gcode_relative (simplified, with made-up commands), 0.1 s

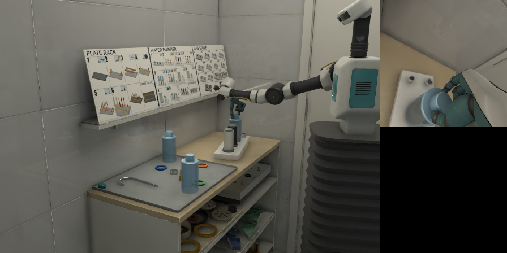R 518 -566 196, 0 0 -100, -55 -84 0, 21, tips 20 23 124, 17 74 125, 6 45 63, -10 43 56, -22 41 51. Base. Camera 376 1602 654, 19 -95 -24, -98 -19 0

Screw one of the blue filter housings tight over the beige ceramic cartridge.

G91 G1 X-0.2 Y0.1 Z0.9 A-0.4 B0.1 C5.0 S23.4
